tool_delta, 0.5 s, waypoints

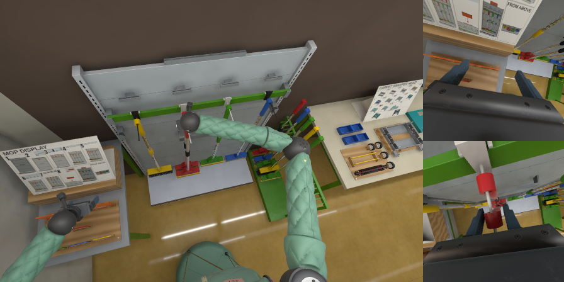R -40 984 536, -10 90 42, 97 0 24, 40. L -499 1065 148, -12 86 49, 97 0 24, 102. Base. Camera 1355, 8 91 41, 100 -9 0

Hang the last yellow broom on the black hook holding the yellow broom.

R500500499500500500519 L500500500500500500501 B500500500
